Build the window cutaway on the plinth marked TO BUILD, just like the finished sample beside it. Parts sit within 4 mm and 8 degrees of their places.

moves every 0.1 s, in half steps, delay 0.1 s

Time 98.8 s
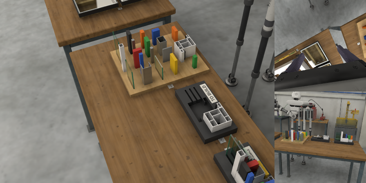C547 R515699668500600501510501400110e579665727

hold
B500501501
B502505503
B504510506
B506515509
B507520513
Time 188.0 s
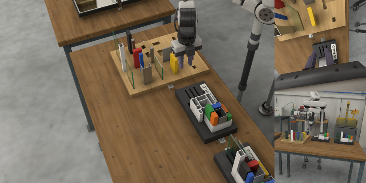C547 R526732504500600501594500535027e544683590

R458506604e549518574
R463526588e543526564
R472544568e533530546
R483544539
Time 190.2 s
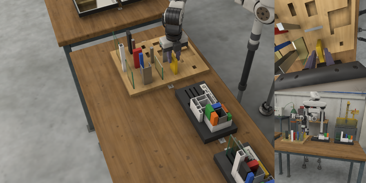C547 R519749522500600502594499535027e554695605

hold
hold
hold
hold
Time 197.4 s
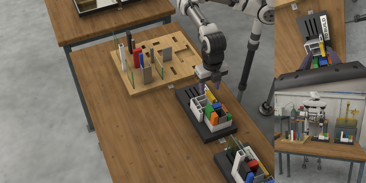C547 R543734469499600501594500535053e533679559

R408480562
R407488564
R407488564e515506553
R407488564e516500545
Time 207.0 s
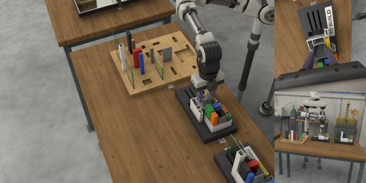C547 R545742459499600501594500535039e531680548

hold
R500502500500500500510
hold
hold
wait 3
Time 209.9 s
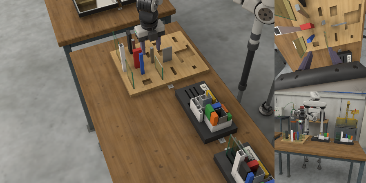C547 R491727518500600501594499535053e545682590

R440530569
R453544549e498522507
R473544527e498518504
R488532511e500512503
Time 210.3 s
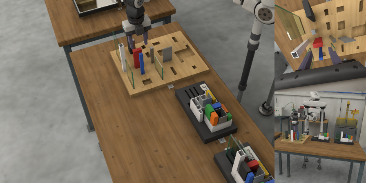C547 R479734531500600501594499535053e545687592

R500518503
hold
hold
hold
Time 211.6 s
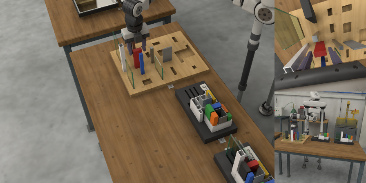C547 R479743532500600501594500535053e545692593

hold
R500498500500500500460
R500498500500500500460
R500500500500500500460
R500500500
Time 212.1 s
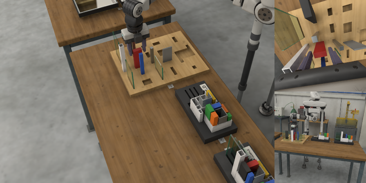C547 R479743532500600501594500535047e545692593

R500500500500500500460
R500500500500500500490
R500500500500500500490
R500500500500500500490
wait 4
R500488500
R500474500
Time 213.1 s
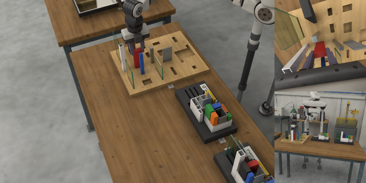C547 R479743532500600501594500535038e545692593

R500450500e502470496
R500430500e503456492
R500408500
R501396499
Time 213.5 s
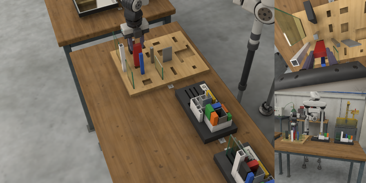C547 R479729532500600501594500535038e545684592

R507392493e503448482
R517398483e504446480
R536416463e505452482
R556440443e502466485
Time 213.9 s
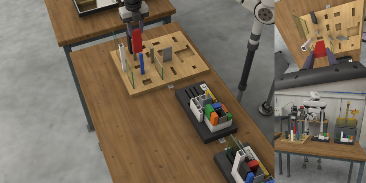C547 R483709528500600501594500535038e546674588

R570470428e501476486
R574490421e498484486
R577502418e495488483
R577502418e491490478
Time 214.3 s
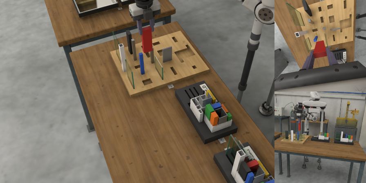C547 R497706513499600502594500535038e546670585

R577502418e490488474
R576502420e488488468
R576502420e488486462
R576502420e487484458
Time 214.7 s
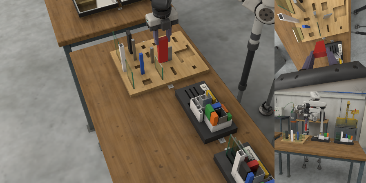C547 R513706497499600502594500535038e544668579

R577502418e487484452
R577502418e486484448
R577504418e488482441
R574506421e478502436
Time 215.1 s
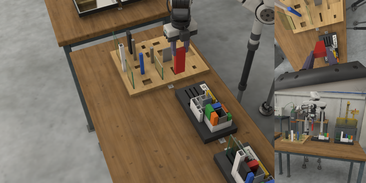C547 R528707480499600502594500535038e541664568

R571520427e471524434
R564536433e474528440
R546552452e483520456
R527558471e487520477
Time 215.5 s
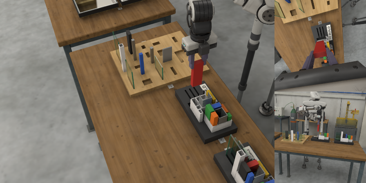C547 R541713467499600502594500535038e537668556

R512550487e491520492
R503536495e494514500
R501518499
hold
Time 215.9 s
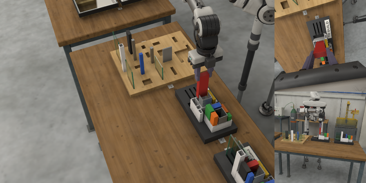C547 R543721466499600502594500535038e535671555

hold
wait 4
R499498501
hold
hold
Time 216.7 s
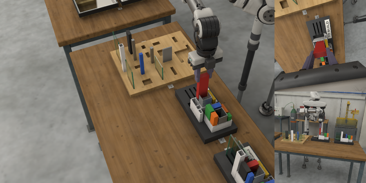C547 R543721466499600502594500535038e535671555

hold
R501504499
R501510499
R500512500
R500512500
R500510500
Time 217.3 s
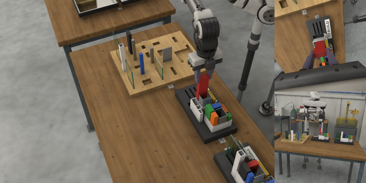C547 R543723466499600502594500535038e535672555

R500510500
R500508500
hold
hold
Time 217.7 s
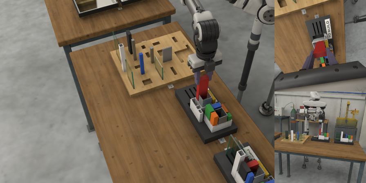C547 R543724466499600502594500535038e535672555

R500512500
R500522500
R500542500
R500556500e493522501
R499564499e492526499
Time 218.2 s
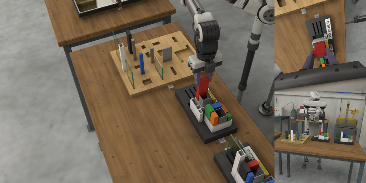C547 R543729466499600501594501535038e534675555

R500566500e493524501
R500568500
R499566501
R500556500
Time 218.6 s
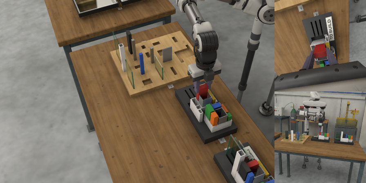C547 R543740466499600501594501535038e532679555

R500542500
R500514500
R500502500
R499500501
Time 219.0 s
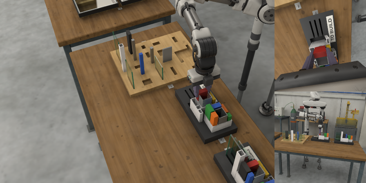C547 R543742466500600502594500535038e532681555

R500498500
hold
hold
hold
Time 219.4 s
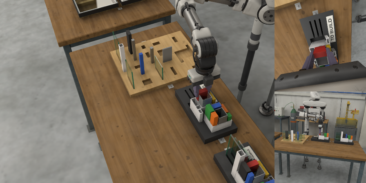C547 R543742466499600502594500535038e532681555

R500500500500500500510
hold
hold
hold
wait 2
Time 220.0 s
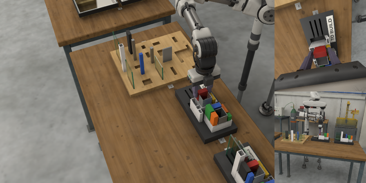C547 R543742466499600502594500535048e532681555

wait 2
R499488501e503488503
R497472503500500500481e505482503
R491448508e509474510
R481434517e511474522
R455438540e513482545
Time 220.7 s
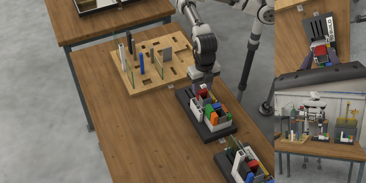C547 R542735467499600502594500535047e534676557

R432456562e515492562
R420474576e517502570
R414484578e518508569
R413490580e519510564
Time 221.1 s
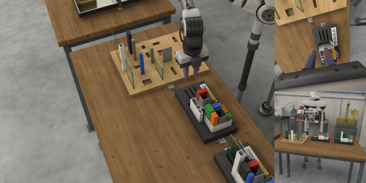C547 R526726481500600501594500535029e537676570

R413490580e518510556
R416490580e517510549
R416490580e516510542
R413492580e516506536
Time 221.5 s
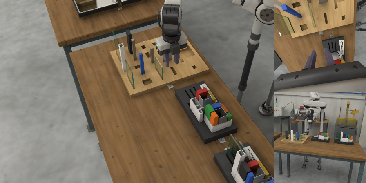C547 R511724495500600501594499535029e540678580

R413492580e514508531
R414498578e510510523
R417508576e506514519
R429528565e502520514
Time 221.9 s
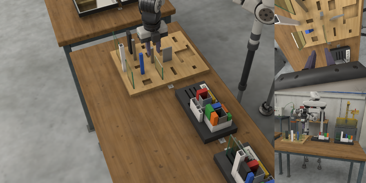C547 R492723512500600501594499535029e542680585

R444542552e501524513
R468544531e499522508
R485534513
R497520500
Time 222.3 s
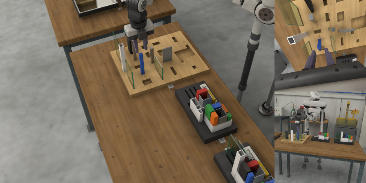C547 R484731520500600501594499535029e542685587

hold
hold
hold
hold
R500506500
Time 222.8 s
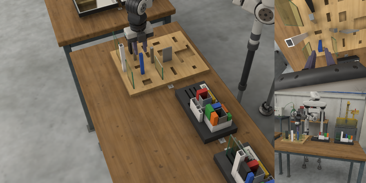C547 R484732519500600502594500535029e542685587

R500514500
R500524500
R500528500
R500526500
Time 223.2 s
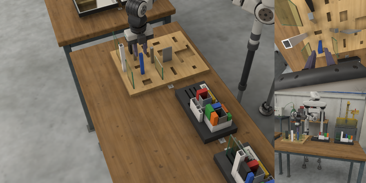C547 R484736520500600502594500535029e542688588

R500520500
R500510500
hold
hold
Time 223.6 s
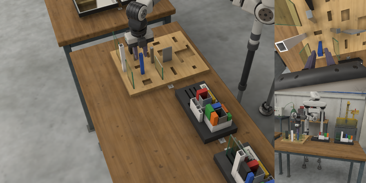C547 R484739519500600501594500535029e542689588

R500500500500500500471
hold
hold
hold
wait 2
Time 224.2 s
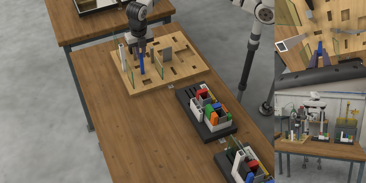C547 R484739519500600501594500535014e542689588

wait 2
R500488500
R500474500
R503450497e503468495
R508432491e502462490
R525424470e500456482
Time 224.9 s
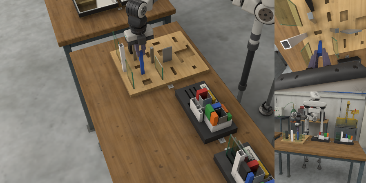C547 R484732519500600501594500535014e542684587

R543430449e497460476
R558444430e495462470
R566456421e492470467
R569464418e489476464
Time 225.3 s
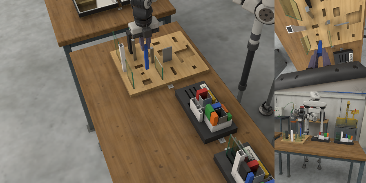C547 R495718506499600502594500535014e542677582

R569466418e490478461
R569464418e490474455
R569464418e490472450
R566464418e492470446
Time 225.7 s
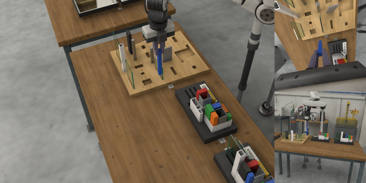C547 R507712492499600502594500535014e539671573

R568466416e492474443
R569466418e495470437
R569466418e497470436
R569474418e499474432
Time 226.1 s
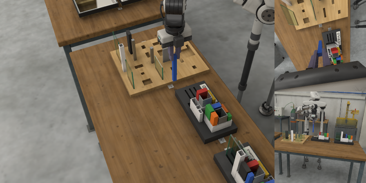C547 R521705475499600502594500535014e538665560

R568486416e497482430
R566512421e496494435
R558536430e494504442
R541558450e491516463
